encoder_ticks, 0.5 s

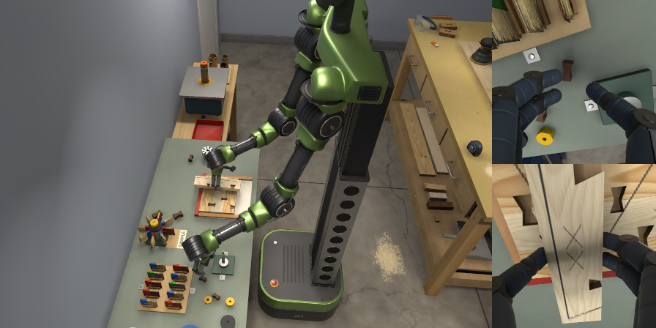R joints -34 12 72 -33 -104 -57, 467 -34 81, 4 2 -100, 2 100 2, 49, tips 0 -33 144, 12 33 146, -12 33 146. L joints 32 14 69 23 -111 36, 469 419 81, 9 6 -99, -39 -92 -9, 25, tips 0 21 145, 12 -21 147, -12 -20 147. Torso joints 817. Base. Camera 252 1235 1575, 4 -68 -73, -100 -7 1
1664,2187,2865,1671,863,1405,49,0,-33,144,12,33,146,-12,33,146,2414,2212,2838,2308,788,2462,25,0,21,145,12,-21,147,-12,-20,147,817,0,0,2048

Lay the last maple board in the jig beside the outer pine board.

1652,2028,3074,2010,777,2001,35,0,-16,140,12,18,143,-12,19,143,2421,2290,2679,2277,819,2434,26,0,22,145,12,-21,147,-12,-21,147,817,0,0,2048
